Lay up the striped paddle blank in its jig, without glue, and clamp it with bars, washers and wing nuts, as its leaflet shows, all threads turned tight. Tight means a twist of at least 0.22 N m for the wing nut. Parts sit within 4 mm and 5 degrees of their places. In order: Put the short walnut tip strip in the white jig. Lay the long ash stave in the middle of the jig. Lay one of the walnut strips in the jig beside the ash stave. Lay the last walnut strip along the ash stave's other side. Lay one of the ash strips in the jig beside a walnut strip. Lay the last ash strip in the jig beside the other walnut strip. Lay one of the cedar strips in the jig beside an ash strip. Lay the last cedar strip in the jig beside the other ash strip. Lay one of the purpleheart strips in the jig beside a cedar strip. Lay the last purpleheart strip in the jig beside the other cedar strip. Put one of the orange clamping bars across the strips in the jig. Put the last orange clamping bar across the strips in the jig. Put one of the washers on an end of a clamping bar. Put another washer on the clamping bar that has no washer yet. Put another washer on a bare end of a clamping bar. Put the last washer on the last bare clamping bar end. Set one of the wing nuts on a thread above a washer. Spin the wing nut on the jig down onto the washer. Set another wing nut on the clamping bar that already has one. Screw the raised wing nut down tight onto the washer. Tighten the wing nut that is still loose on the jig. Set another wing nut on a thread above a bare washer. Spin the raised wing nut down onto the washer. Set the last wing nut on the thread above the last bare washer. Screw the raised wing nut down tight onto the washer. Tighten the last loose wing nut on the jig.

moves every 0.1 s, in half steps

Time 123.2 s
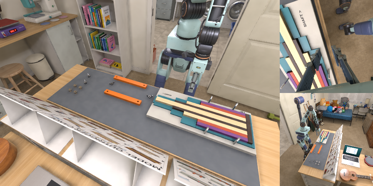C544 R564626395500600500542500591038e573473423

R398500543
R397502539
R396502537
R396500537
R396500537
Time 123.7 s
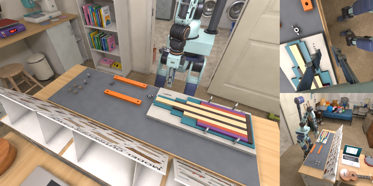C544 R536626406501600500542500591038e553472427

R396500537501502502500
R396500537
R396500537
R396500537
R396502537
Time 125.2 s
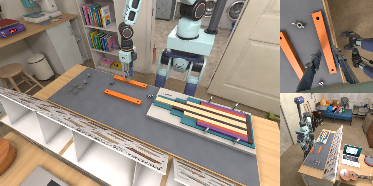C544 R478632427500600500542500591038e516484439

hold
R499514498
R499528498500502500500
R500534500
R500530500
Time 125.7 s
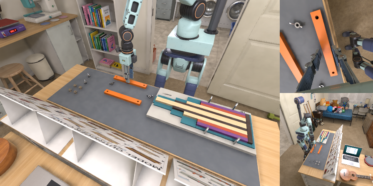C544 R478637427500600500543500590038e513487438

R501524502
R498516501
R500508500
hold
R500500500
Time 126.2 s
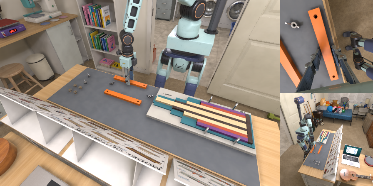C544 R478641427500600500543500590038e510490437

hold
hold
hold
R500500500500500500462
hold
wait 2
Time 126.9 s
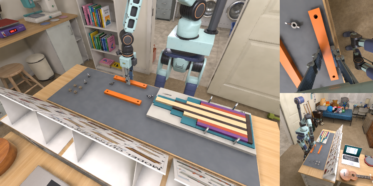C544 R478641427500600500543500590029e510490437

hold
hold
R500488500
R500464500
R506436495
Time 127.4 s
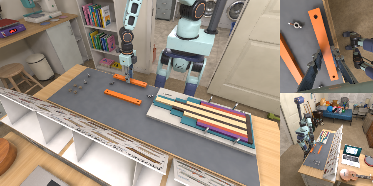C544 R478636427500600500543500590029e513488438

R515414489
R533414476500490500500
R553432462500470500500
R571458449502458499500
R581482443502456499500
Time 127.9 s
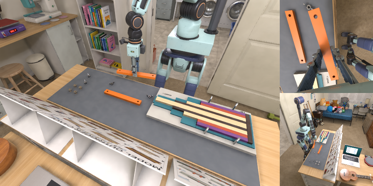C544 R491618417499600500522500598029e530474440

R588494437499456498500
R588498437499456498500
R588500437500456500500
R588500437500458500500
R588500437499458498500
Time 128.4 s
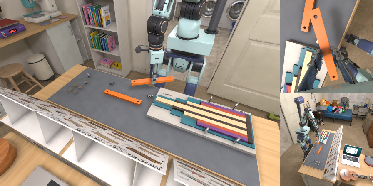C544 R515618400499600500481499598029e542472435

R588500437499458498500
R588500437499458498500
R588498437499458498500
R586498438500456500500
R588500437500456500500e523510474
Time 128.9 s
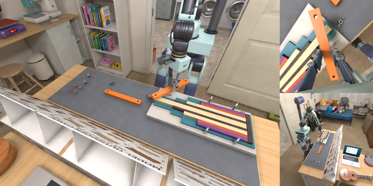C544 R538618383499600501444499583029e551473428

R588500437499458498500
R588500437499458498500
R590500437499458498500
R590500436500460500500
R588500437500464500500
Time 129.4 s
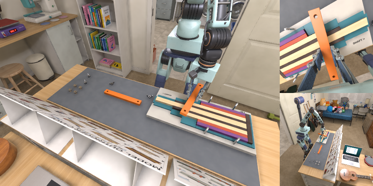C544 R562618366499600501417499555029e558477419

R587502440499468498500
R580504445497476499500
R567504454497486499500
R543508469
R517516485500498500500
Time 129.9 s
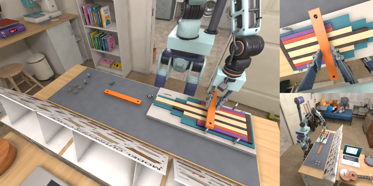C544 R579620354499600500409499542029e566483411

R503516497
R500508500
hold
hold
R498504501
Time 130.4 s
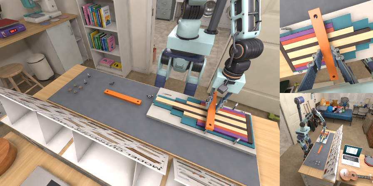C544 R579621354499600500409499542029e566484409

R498508501499500498500
R500508500
R500506500
R500508500
R500508500
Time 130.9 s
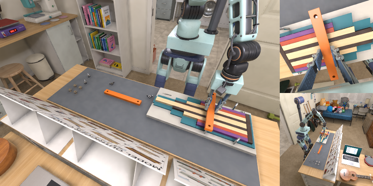C544 R579624354500600500409500542029e566485408

hold
hold
hold
R500510500
R500520500
R500524500
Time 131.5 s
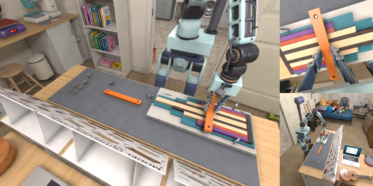C544 R579626354500600500409500542029e566487406

R500524500
R500520500
R500512500
R500506500
hold
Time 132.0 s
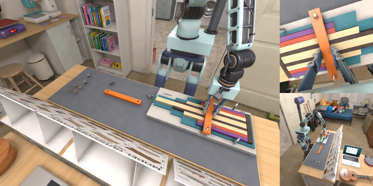C544 R579631354500600500409500542029e567490404

hold
R500500500500500500510
R500500500500500500509
hold
hold
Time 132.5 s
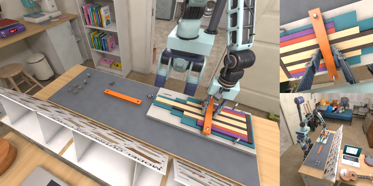C544 R579631354500600500409500542038e567490404

R498496501
R493478503
R483460506500502500500
R455454517500514500500
R425460524500528500500
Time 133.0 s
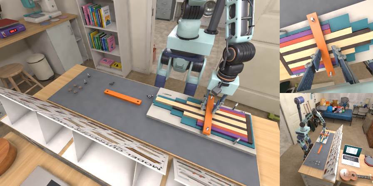C544 R574624356500600500411500546038e564485409

R407476532500536500500
R402492532500540500500
R401498533501542502500
R401500533501544502500
R399500534500546500500
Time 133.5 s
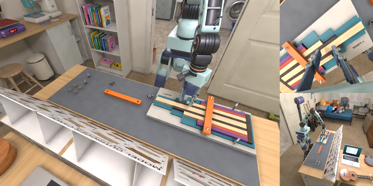C544 R548621365499600500434500575038e555480416

R401500533502544499500
R399500534502544499500
R401500535500544500500
R401500535501544502500
R399500534501544502500e458506513
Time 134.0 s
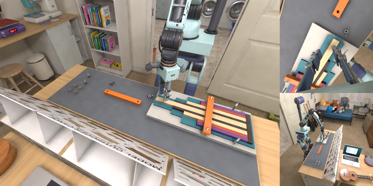C544 R521620374500600500470500596038e544480420

R399502534500544500500
R400500535500544500500
R401498533501544502500
R401500533501544502500
R402504532500540500500
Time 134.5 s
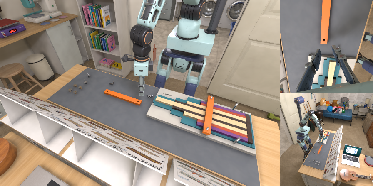C544 R494621383500600500512500599038e533483423

R401504535500538500500
R401514535499538503500
R409524531499534503500
R431538523500520500500
R459546512500506500500
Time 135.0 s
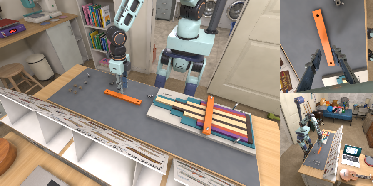C544 R470626391501600500541499591038e520491423

R483540506
R496526500
R500512500499500503500
hold
hold
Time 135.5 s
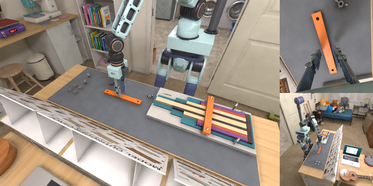C544 R468632392500600500541500591038e517495422

hold
R499514498
R501528497
R502534499
R500530500
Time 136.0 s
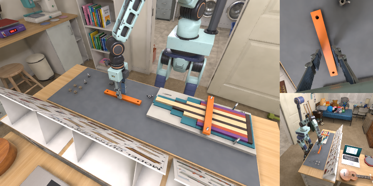C544 R468637392500600500541500591038e515498420

R498524501
R500516500
R501508502
hold
hold
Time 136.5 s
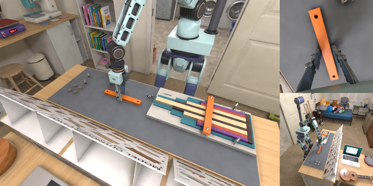C544 R468641392500600500541500591038e514501419

R500500500
R500500500500500500462
hold
hold
hold
hold
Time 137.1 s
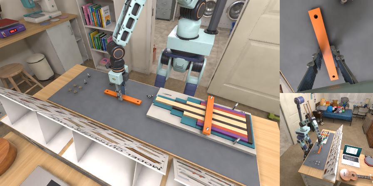C544 R468641392500600500541500591029e514501419

hold
R500496500
R500478500
R502452499
R512424497
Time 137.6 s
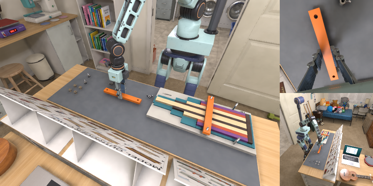C544 R468636392500600500541500591029e516497421

R526410490500496500500
R553420480502484499500
R575442472502470499500
R590470465502464499500
R598488464500464500500
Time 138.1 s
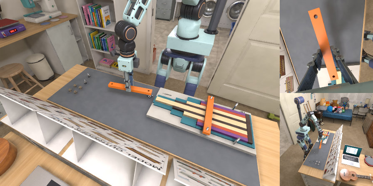C544 R484618386500600500524500597029e530483424

R600498463500464500500
R602500464501464497500e534486497
R602500464501464497500
R600500463499464498500
R600500463500466500500
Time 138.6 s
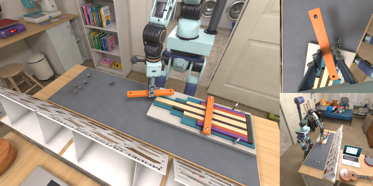C544 R511618376500600500490500599029e541479422

R600500465500466500500
R602498464499464498500
R600498465499464498500
R598500464500466500500
R602500464500466500500
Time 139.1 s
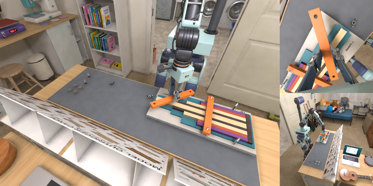C544 R538618366499600500458500591029e552479419

R600500465501466497500
R600500465499464498500
R600500463499464498500
R602500464500464500500
R600500463500466500500
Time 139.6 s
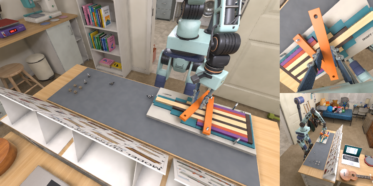C544 R565618357500600500430499572029e563481413

R600500463497466499500
R600500465499468498500
R600498465500470500500
R600500465500472500500
R597502466499476498500e534528473
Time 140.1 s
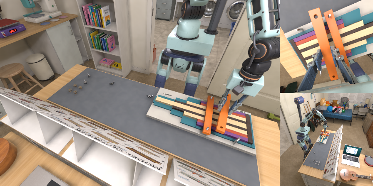C544 R592618347499600501413499549029e574487407

R583504470497484499500e530528475
R564508477497492499500
R534514489
R509516496
R499510498
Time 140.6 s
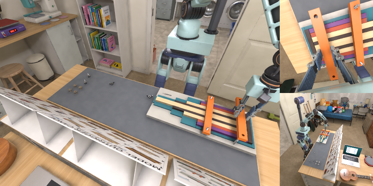C544 R606621341500600500409500541029e580493402

hold
hold
R498504501
R498508501503500501500
R500510500
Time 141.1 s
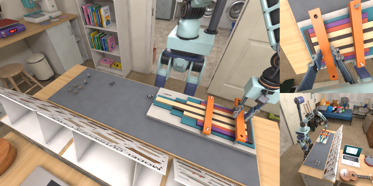C544 R606622342500600501409499542029e580494401

R499506498
R500506500
R500506500
hold
hold
hold
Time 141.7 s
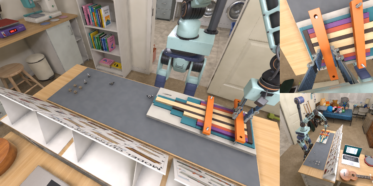C544 R606624341499600501409499542029e580495400

R500510500
R500520500
R500526500
R500526500498500501500
R500518500
